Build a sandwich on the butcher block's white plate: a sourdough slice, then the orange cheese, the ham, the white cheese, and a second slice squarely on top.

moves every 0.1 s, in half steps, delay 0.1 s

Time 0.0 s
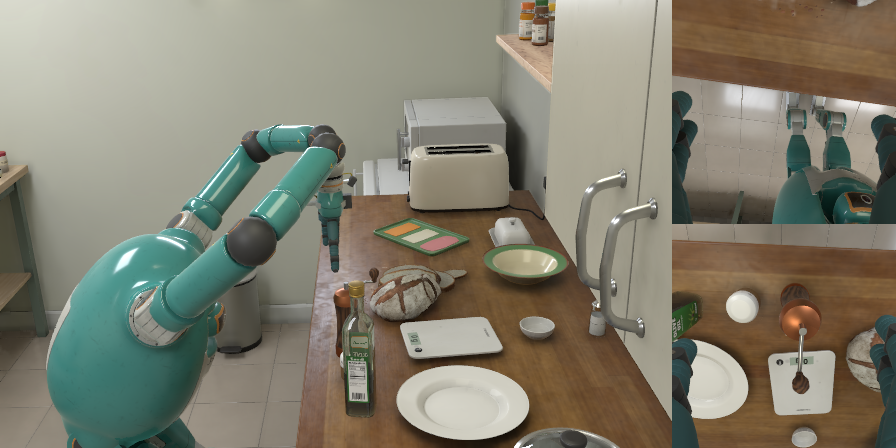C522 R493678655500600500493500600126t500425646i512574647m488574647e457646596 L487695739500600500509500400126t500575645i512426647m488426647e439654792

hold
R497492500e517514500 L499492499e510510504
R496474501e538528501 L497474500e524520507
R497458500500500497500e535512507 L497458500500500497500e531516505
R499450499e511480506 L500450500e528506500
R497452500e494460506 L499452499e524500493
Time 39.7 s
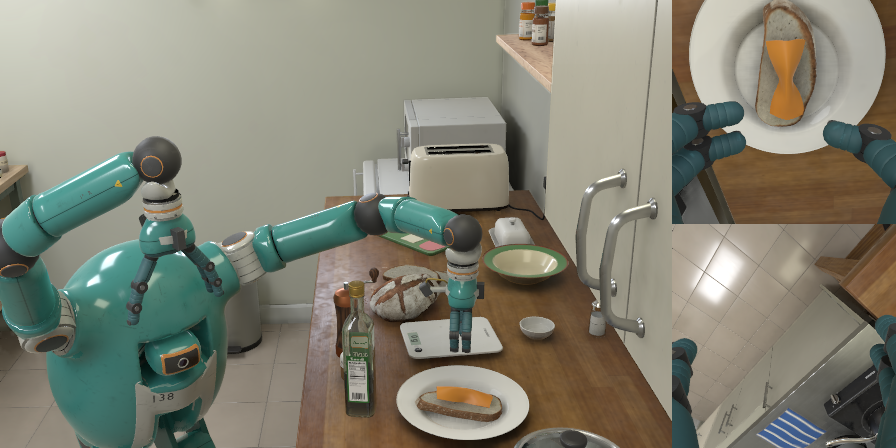C522 R433646535500600500576500565126t500425646i512574647m488574647e367623542 L558707601500600499518501598052t500535632i512466633m488466633e517660663

hold
B501501502
B502504509
B504508518
B507512528
B509516537
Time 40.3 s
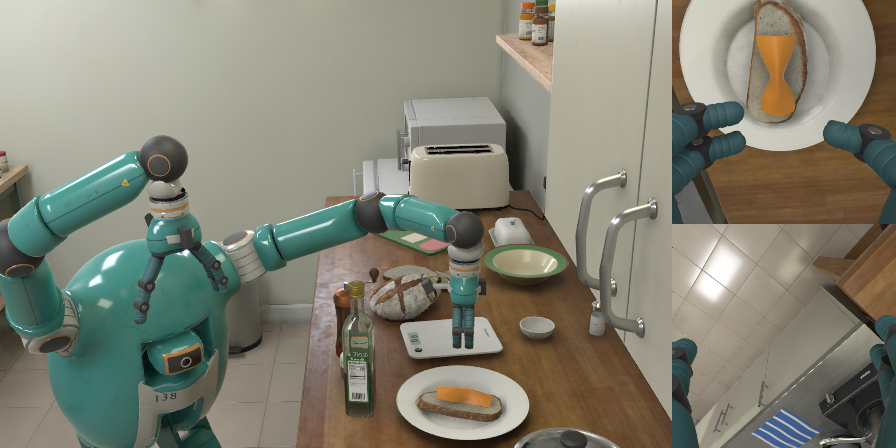C522 R437646536501600500574499567126t500425646i512574647m488574647e372623542 L560707606500600499515501599052t500535632i512466633m488466633e518660667

B511520545
B512524553
B513527560
B515530566
B516532572
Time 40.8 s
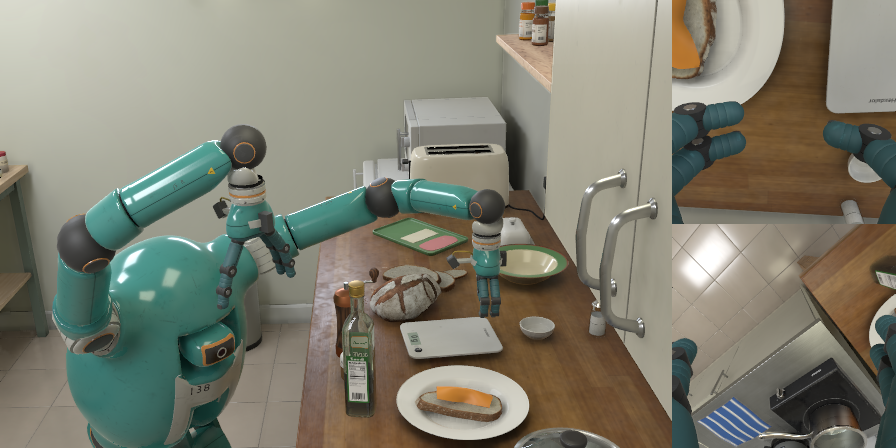C522 R468646551500600500561499580126t500425646i512574647m488574647e403623545 L576707642500600499497501600052t500535632i512466633m488466633e524660694

B517533576
B517535579
B517536580
B517537581
B518536581
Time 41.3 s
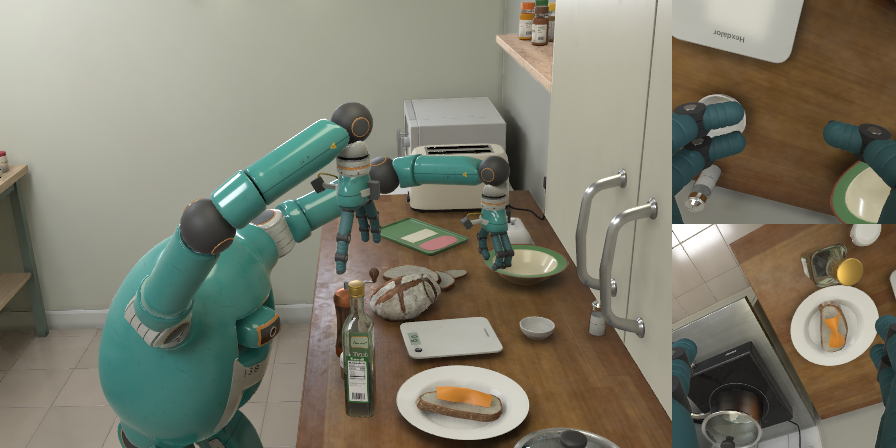C522 R510646585500600500535500593126t500425646i512574647m488574647e450623560 L589707703500600499469501595052t500535632i512466633m488466633e524660738

B517535579
B517534576
B516533573
B515530568
B514527562
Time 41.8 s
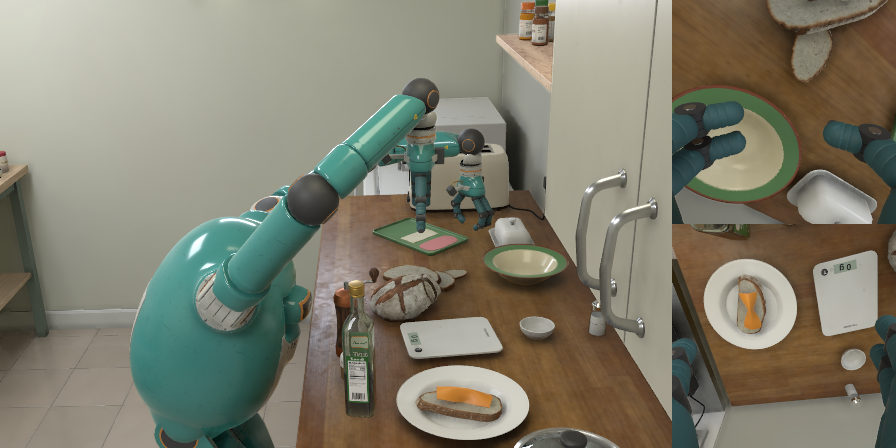C522 R542646631500600500507500600126t500425646i512574647m488574647e491623590 L582707767501600499442501582052t500535632i512466633m488466633e510660782

B512524555
B511521548
B509517539
B507513530
B505509521
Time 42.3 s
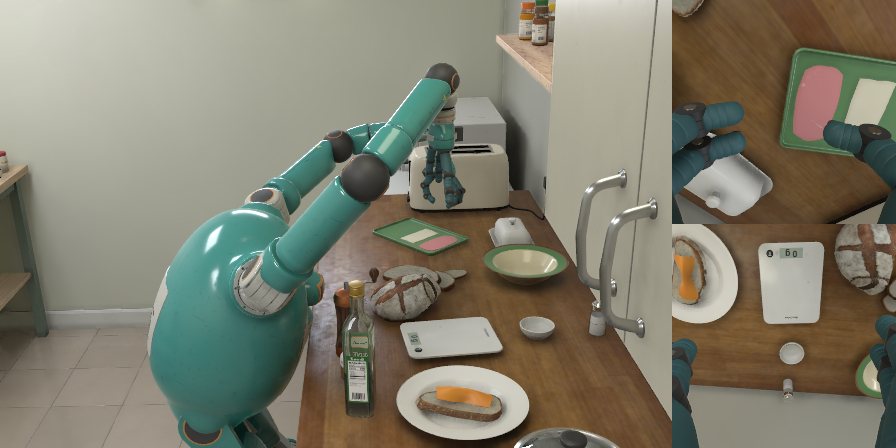C522 R554646667500600500487500599126t500425646i512574647m488574647e513623616 L568707808501600499427501569052t500535632i512466633m488466633e493660807

B503505512
hold
hold
hold
hold
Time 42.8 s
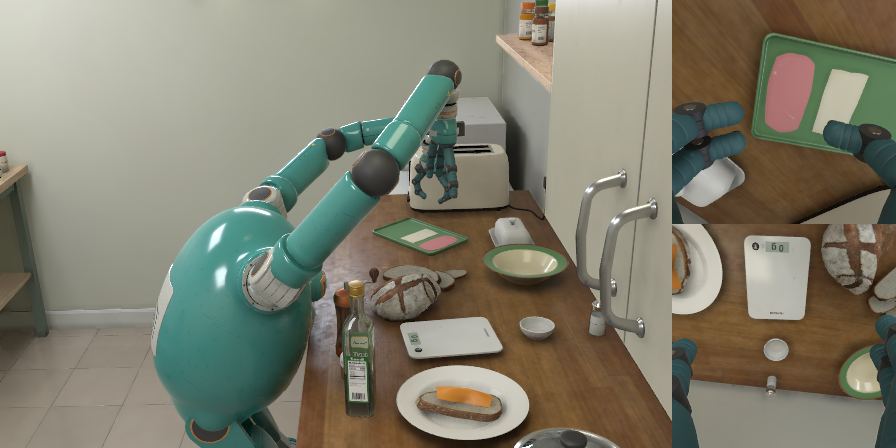C522 R556646674500600500483500598126t500425646i512574647m488574647e517623622 L563707815501600499425501566052t500535632i512466633m488466633e490660812

hold
L501520507500502500500
L503544511500506500500
L506572520500510500500
L509590525499512499500
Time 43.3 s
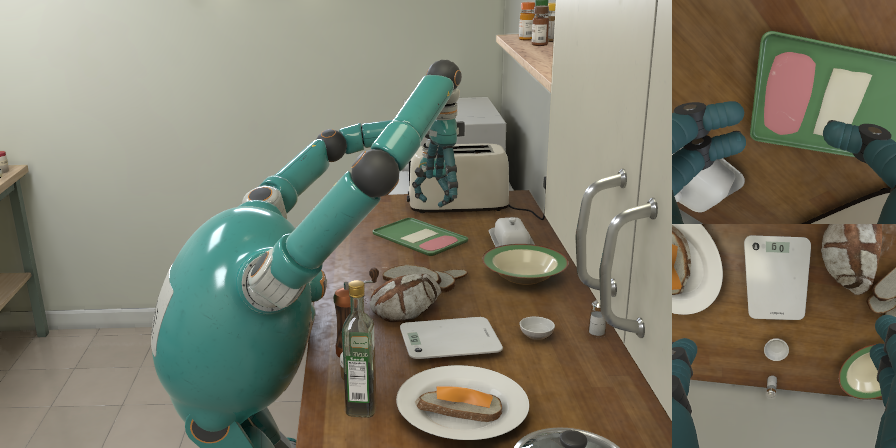C522 R556646674500600500483500598126t500425646i512574647m488574647e517623622 L564711817501600499426501567052t500535632i512466633m488466633e490662813

L509602528499514499500
L509604525499514499500
L506592520500510497500
L504574513501506499500
L503552506500504500500
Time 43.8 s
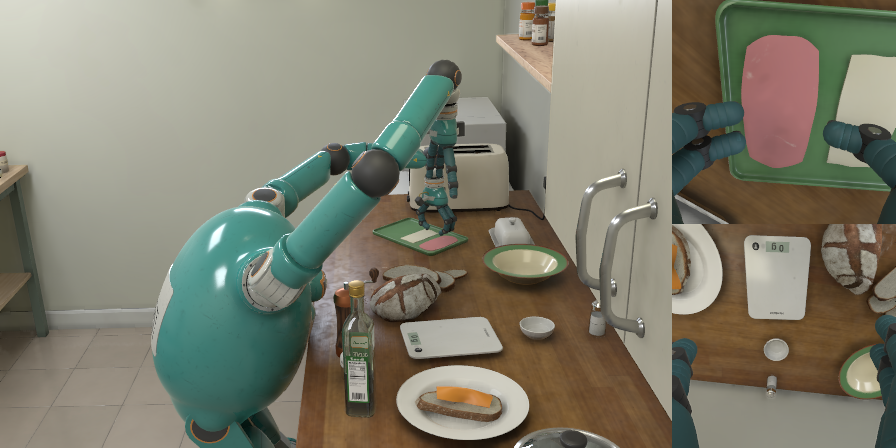C522 R556646674500600500483500598126t500425646i512574647m488574647e517623622 L566737823501600498434502575052t500535632i512466633m488466633e491673815

L501536501
L500516503
L500506500
Lt500500501
hold
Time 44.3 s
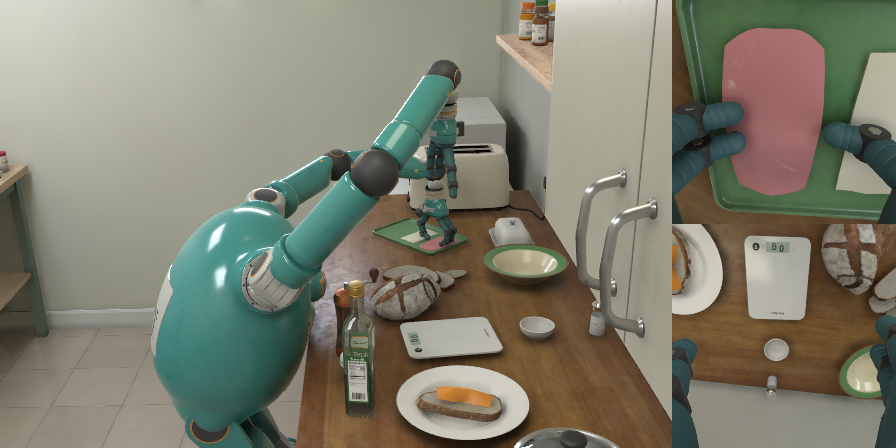C522 R556646674500600500483500598126t500425646i512574647m488574647e517623622 L566745824501600498435502576052t500535631i512466633m488466633e492677815

Lt500495499i500505498m500504498
L500508500t500488499i500512498m500512498
L500510500t500488498i500512498m500512498
Li500510499m500510499
L499506501500500500500t500488499i500513499m500513499
L500504500t500489500i500512500m500512500
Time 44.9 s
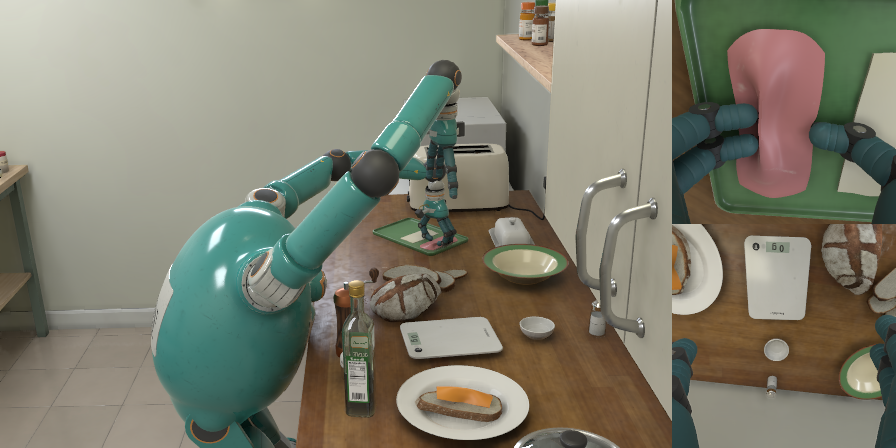C522 R556646674500600500483500598126t500425646i512574647m488574647e517623622 L566745824502600498435502576031t500524629i512476631m488476631e492677815

L501504499t500493500i500511500m500511500
L503504497t500495500i500505500m500505500
L503504497500500500500t500505500i500500501m500500501
L501502496t500502499i500502500m500502500
L503502494t500499498i500504499m500504499
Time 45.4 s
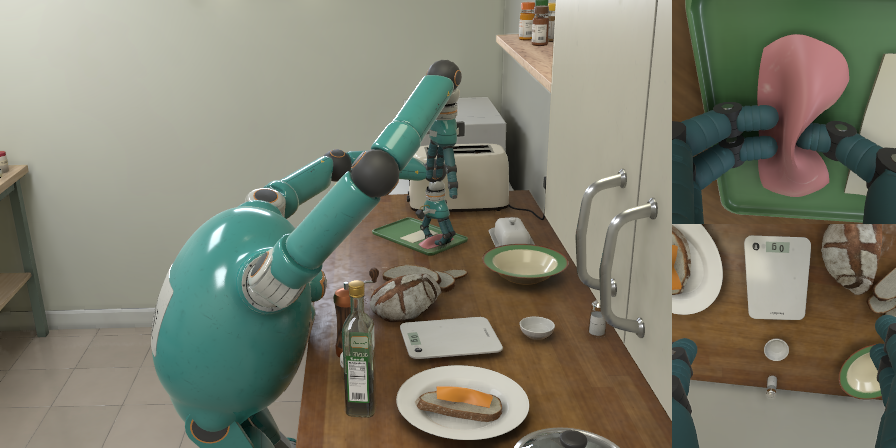C522 R556646674500600500483500598126t500425646i512574647m488574647e517623622 L567746823502600498436503576009t500514629i512488630m488488630e493677815

L506502494t500496498i500505499m500505499
L504500496
L503500497t500497500i500503500m500503500
Lt500497500m500503500
Li500502500
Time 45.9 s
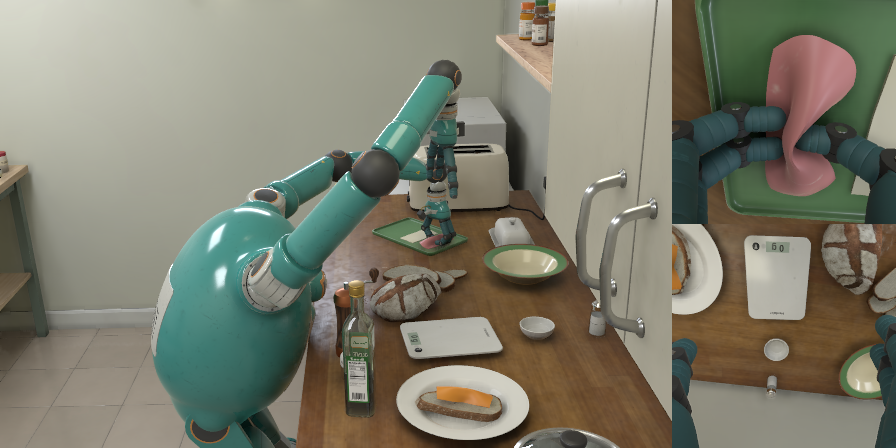C522 R556646674500600500483500598126t500425646i512574647m488574647e517623622 L568746822502600498436503576003t500513627i512493629m488493629e493677815

Li500502500
Lt500499500m500501500
Lt500500501i500501501m500501501
Li500500501
hold
L500500500t500499500i500501500
Lm500501500
L500498500t500498500
L500484500
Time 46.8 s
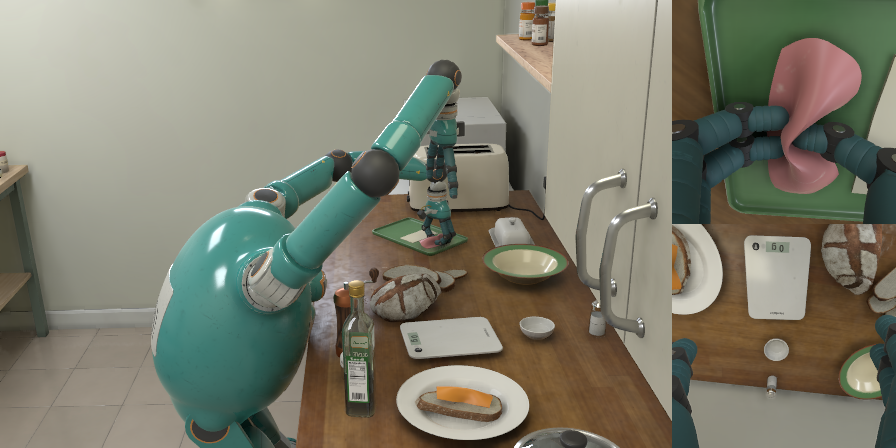C522 R556646674500600500483500598126t500425646i512574647m488574647e517623622 L568745822502600498436503576000t500512629i512495630m488495630e494677814

L500462500
L500432500m500502500
L500408500i500502500m500502499
L500398500
L500400500501500501500t500498499e506456483
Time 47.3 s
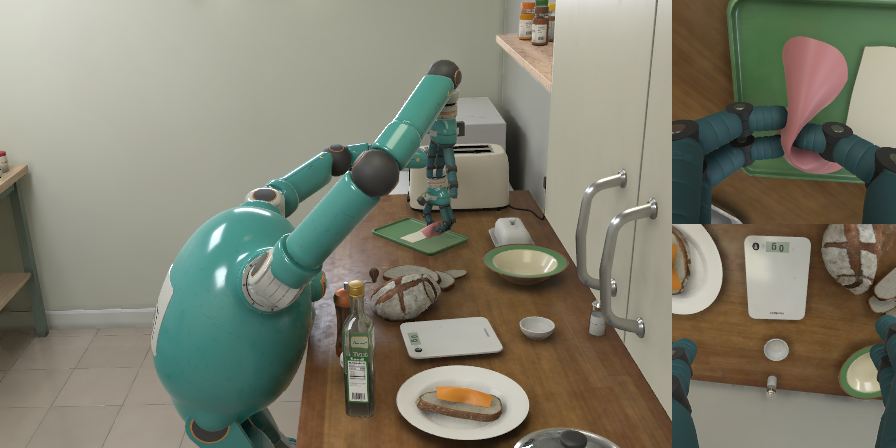C522 R556646674500600500483500598126t500425646i512574647m488574647e517623622 L568732822502600498435503576000t500512629i512495630m488495631e493672814

L500420500m500502499
L500446500
L500472500
hold
L500500500
